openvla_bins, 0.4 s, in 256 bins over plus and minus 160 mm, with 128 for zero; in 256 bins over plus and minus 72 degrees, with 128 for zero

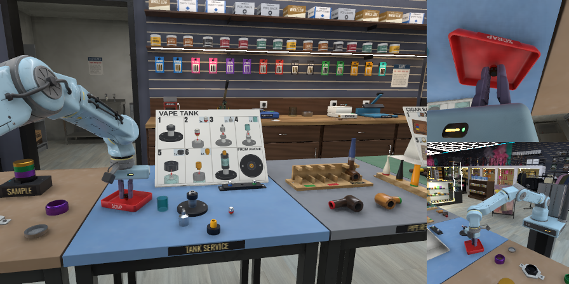R -272 160 781, -2 98 20, -99 1 -15, 13. Camera 348, 1 -98 -20

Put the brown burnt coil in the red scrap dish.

128 134 129 128 128 128 33
